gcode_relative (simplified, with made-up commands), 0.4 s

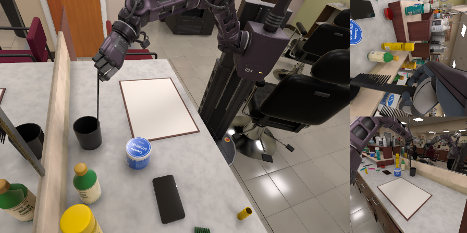R 531 -594 312, 22 -65 -73, 94 33 0, 7, tips 15 26 91, 15 54 91, 5 38 53, -9 36 47, -18 35 43. Camera 939 -402 622, -70 6 -71, -8 98 17

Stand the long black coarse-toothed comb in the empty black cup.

G91 G1 X-3.7 Y-39.1 Z-0.2 A-0.9 B-0.3 C1.2 S0.0
